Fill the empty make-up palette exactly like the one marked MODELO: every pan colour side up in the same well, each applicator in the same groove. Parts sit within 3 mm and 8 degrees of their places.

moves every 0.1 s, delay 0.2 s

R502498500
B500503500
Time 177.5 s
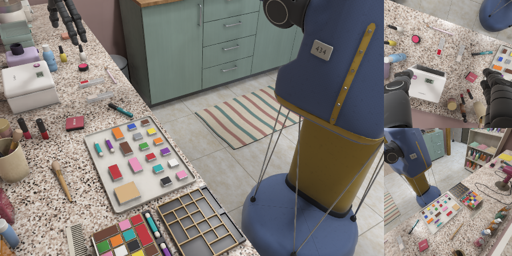C539 R398601503501600500568499427152t500408677i515590678m485590678e489492565

B501510500
B503521500
B504531500
B505541501
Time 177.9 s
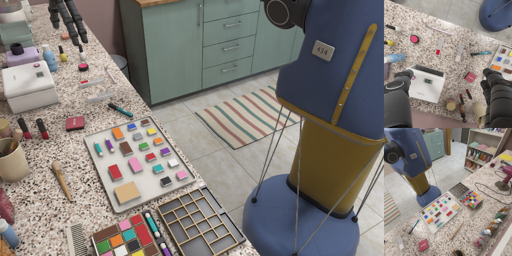C539 R400602500501600500568499427152t500408677i515590678m485590678e491492561

B506549501
B507556501
B508562501
B508566501
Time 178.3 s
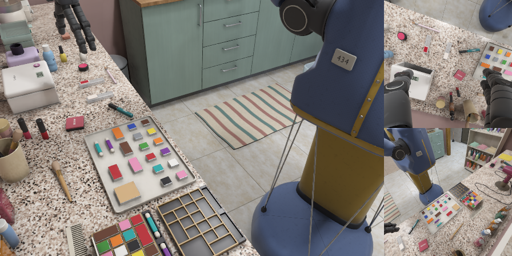C539 R412601482501600500568499427152t500408677i515590678m485590678e503492544

B509568501
B509568501
B508566501
B508564501
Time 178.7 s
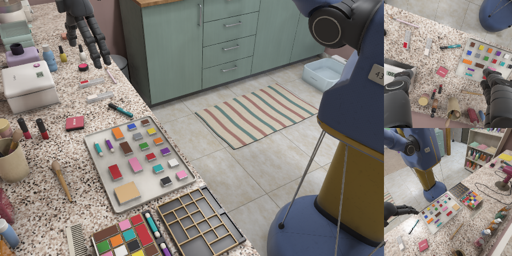C539 R429601458501600500568499427152t500408677i515590678m485590678e520492521

B507558501
B506552500
B506544500
B505535501
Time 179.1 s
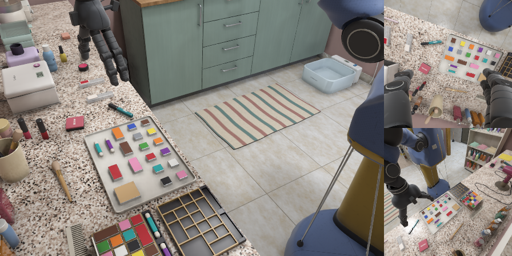C539 R444601437501600500568499427152t500408677i515590678m485590678e534492500

B503525501
B502514500
hold
hold
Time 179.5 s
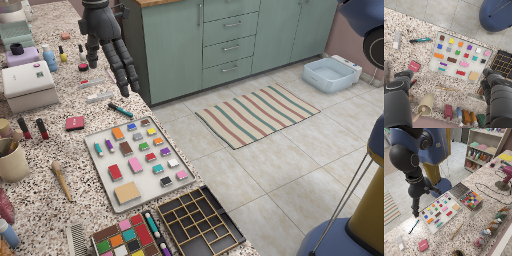C539 R450601428501600500568500427152t500408677i515590678m485590678e541493491

hold
hold
hold
hold
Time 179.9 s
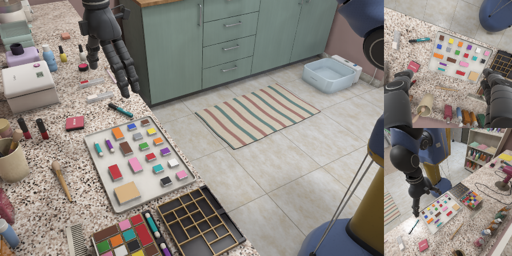C539 R450602428501600500568499427152t500408677i515590678m485590678e541492490

hold
hold
hold
hold
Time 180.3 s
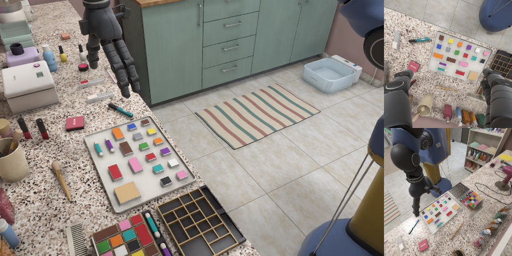C539 R450601428501600500568499427152t500408677i515590678m485590678e541492491

hold
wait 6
R502501499500498500500t500507500i500493500m500493500
R502504499500496500500t500512500i500488500m500488500
R502508499500493500500t500511500i500489500m500489500
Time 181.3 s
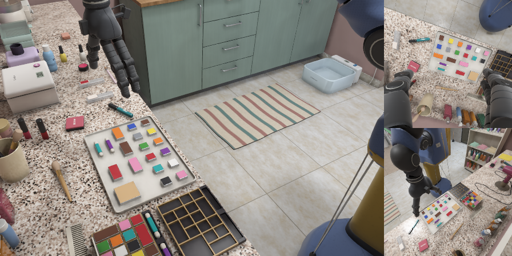C539 R450602428501600500569499428152t500410677i515588678m485588678e541492490

R502511499500490501500t500509499i500490499m500490499
R503514498500488501500t500507499i500489499m500489499
R503515498500488500500t500506500i500489500m500489500
R503516498500489500500t500506500i500488500m500488500
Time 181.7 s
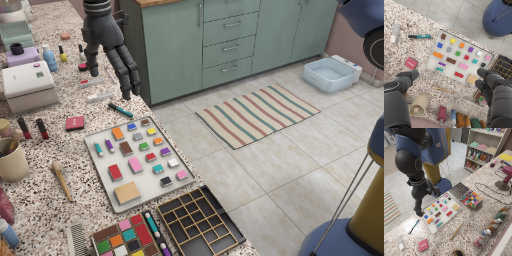C539 R451607427501600500579500438126t500424677i515573678m485573678e540494491

R502516498500488501500t500507500i500487500m500487500
R502517499500488501500t500508500i500488500m500488500
R503517499500488500500t500508500i500488500m500488500
R503517498500488500500t500509500i500488499m500488499
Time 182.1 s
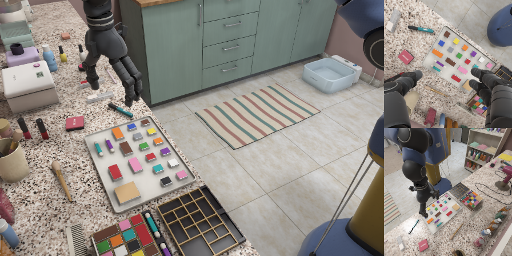C539 R451615427501600501588500453103t500432677i515558678m485558678e538495490

R502517498500488500500t500509500i500488494m500488494
R502516498499489501500t500510500i500488488m500488488
R503516498499489501500t500510500i500487484m500487484
R503517499500488500500t500510499i500489488m500489488
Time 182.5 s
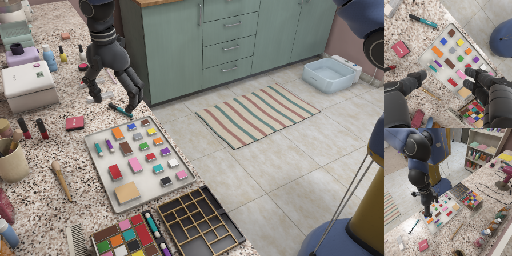C539 R451623426501600501595500469076t500443677i515542672m485542672e536498490

R502517499500488500500t500512492i500489494m500489494
R502517498500488501500t500512487i500491498m500491498
R502516499500489501500t500512484i500494499m500494499
R502516499500489500500t500511489
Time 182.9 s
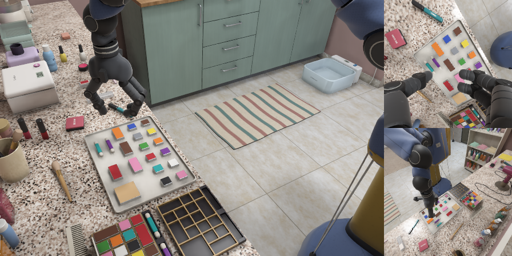C539 R452631425500600501599500487047t500458670i515528660m485528660e534500489

R502517498500488500500t500508494i500499500m500499500
R502517498500488501500t500507498
R502517499499488501500t500505500
R502517499499488500500t500497502i500498499m500498499
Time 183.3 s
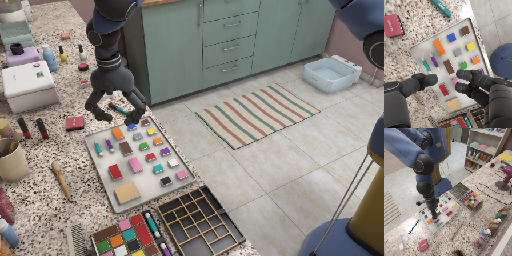C539 R452639425500600501600500504033t500470658i515525660m485525660e531502487

R502516499500488500500t500502500i500499500m500499500
R502516499500489501500t500502500
R502516499500489501500i500501500m500501500
R502516500500488500500
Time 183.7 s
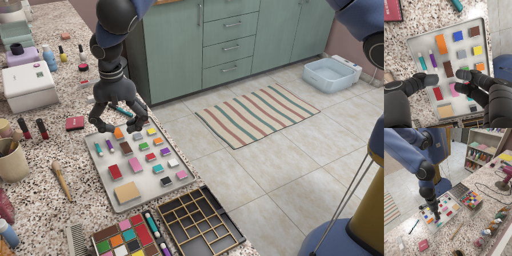C539 R452647424500600500598500522030t500472659i515524660m485524660e529504485

R502514499500488500500
R502512499500488500500
R501508499499489501500
R501505500499491501500
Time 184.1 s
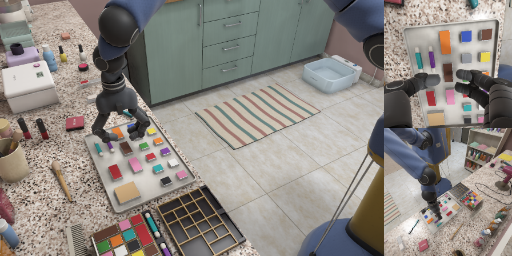C539 R452654424500600501592499539029t500473659i515525660m485525660e526505482

R502503500500494500500
R502501500500497500500
hold
hold
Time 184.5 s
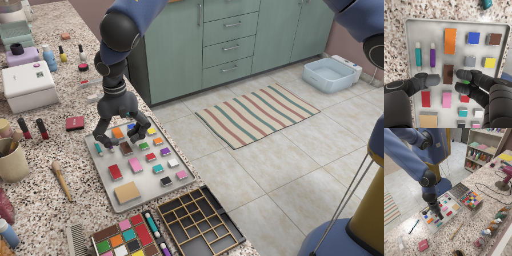C539 R453657424500600500588500548029t500473659i515525660m485525660e526506482

hold
R501499500
hold
hold
hold
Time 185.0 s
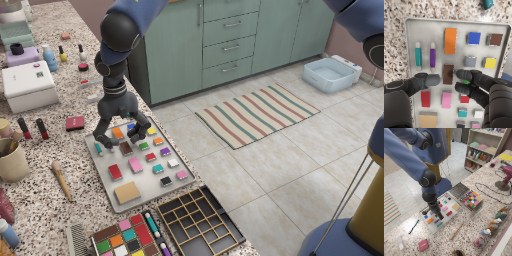C539 R452657424500600500588500548029t500473659i515525660m485525660e526506482

hold
hold
R502497500
R503496499
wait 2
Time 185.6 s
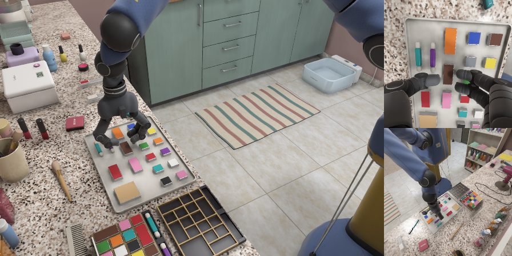C539 R453656424500600500588500548029t500473659i515525660m485525660e526506482

hold
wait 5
R502504500
R502510500500499500500
R502511500
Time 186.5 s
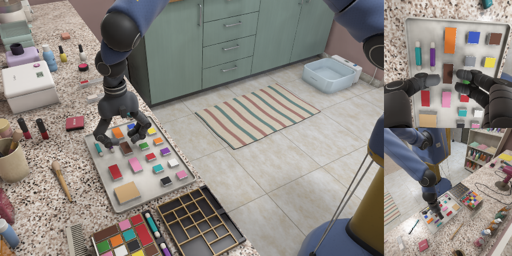C539 R453656424500600500588500548029t500473659i515525660m485525660e526506482

R501507499
R501504500
R501503500t500504500i500496500m500496500
Rt500505500i500495500m500495500
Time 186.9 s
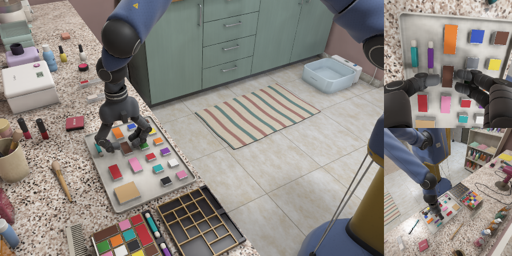C539 R453661424500600500588500548029t500473659i515525660m485525660e524508482

R502500499
Rt500503500i500495500m500495500
R502498499t500503500i500495500m500495500
Rt500503500
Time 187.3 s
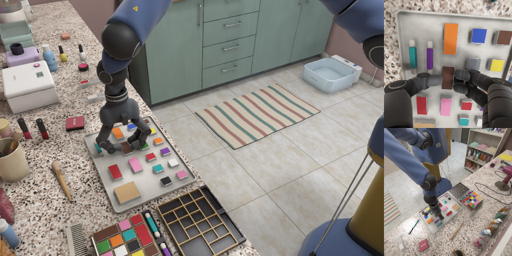C539 R453662424500600500588500548020t500478659i515521660m485521660e524509482

Rt500500498i500500499m500500499
R501498500t500503497i500498498m500498498
R501493499500503500500t500505496i500496497m500496497
R503488498500507501500i500496498m500496498
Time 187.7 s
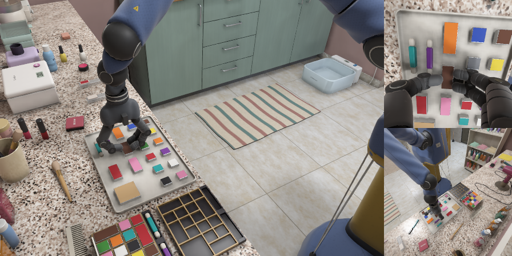C539 R453662423500600500588500548019t500478659i515519660m485519660e524509482

R506483493500512501500t500506497i500495498m500495498
R510481489500517501500
R514483482501519501500
R518487476501519501500
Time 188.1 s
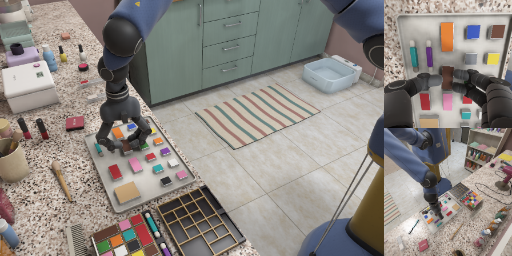C539 R454657421499600500593501536019t500478658i515519660m485519660e526507484

R519491473500519501500
R520493472500520501500
R520496472501520501500
R521497471501519501500
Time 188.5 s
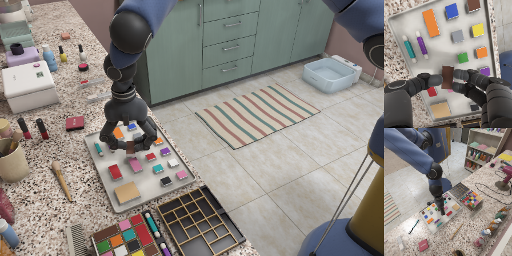C539 R461653411497600501600503508019t500478659i515519660m485519660e525506481

R520498471500519501500
R521498472500519501500
R521498472500519501500
R520498472500519501500
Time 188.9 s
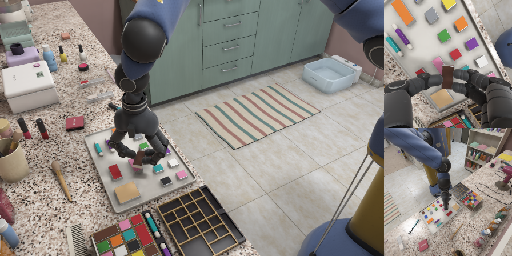C539 R470652399496600504598505479019t500478659i515519660m485519660e523506475

R520499472501520501500
R520499472501520500500
R520500472500519500500
R520500472500519500500
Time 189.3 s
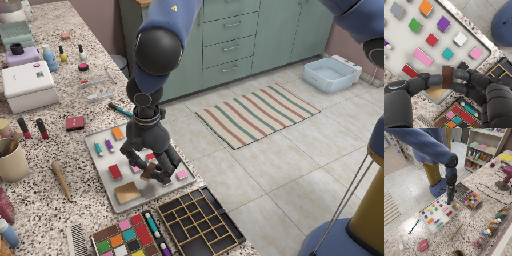C539 R478653387496600507587507452019t500478659i515519660m485519660e520505464

R519502474501519500500
R517503476501519500500
R514505481500519500500
R511506485500519500500e489515489
